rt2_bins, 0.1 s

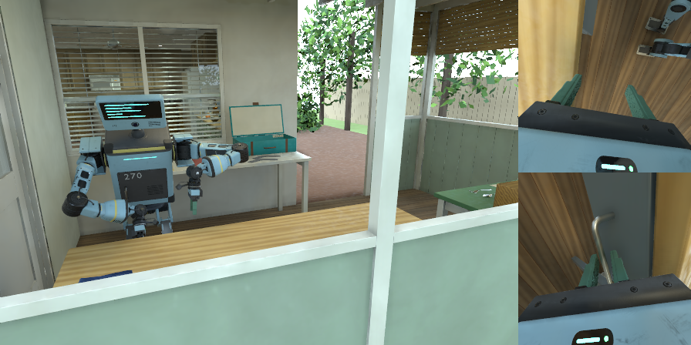R 393 -39 711, 61 0 -79, 79 -1 61, 22. L 344 240 872, 11 -11 -99, -99 0 -11, 80. Base. Camera 2086 32 1547, -91 31 -26, 32 95 -2

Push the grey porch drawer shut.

0 128 128 128 128 128 128 191 128 128 128 128 128 128 70 128 128 128
